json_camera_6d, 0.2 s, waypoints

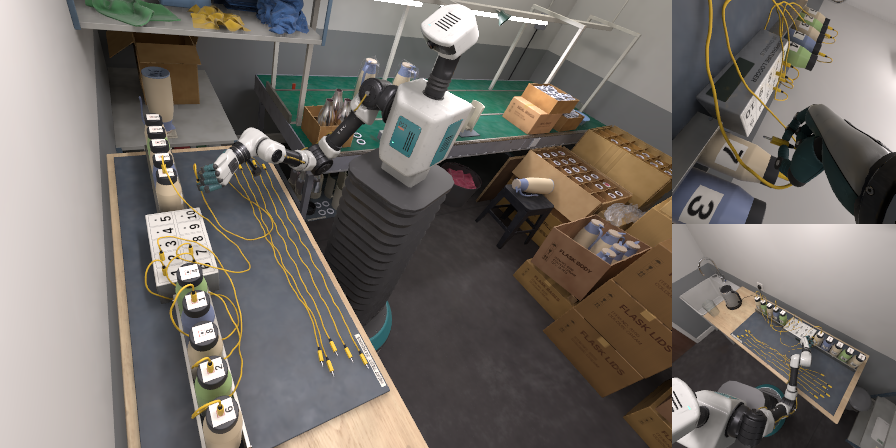R -414 -122 1003, -96 27 -8, 26 71 -65, 0, tips 17 37 106, 19 58 108, 7 45 62, -11 43 55, -22 42 50. Base. Camera 870, 21 -70 -68
{"arm": {"position": [-0.414, -0.122, 1.003], "rotation": [0.121, 0.647, 0.753, 0.255, 0.713, -0.654], "gripper": 0.000, "thumb": [0.017, 0.037, 0.106], "index": [0.019, 0.058, 0.108], "middle": [0.007, 0.045, 0.062], "ring": [-0.011, 0.043, 0.055], "little": [-0.022, 0.042, 0.050]}, "base": [0.000, 0.000, 0.000]}

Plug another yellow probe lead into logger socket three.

{"arm": {"position": [-0.402, -0.109, 0.987], "rotation": [0.112, 0.646, 0.755, 0.272, 0.711, -0.649], "gripper": 0.000, "thumb": [0.018, 0.043, 0.102], "index": [0.020, 0.052, 0.105], "middle": [0.007, 0.045, 0.062], "ring": [-0.011, 0.043, 0.055], "little": [-0.022, 0.042, 0.050]}, "base": [0.000, 0.000, 0.000]}
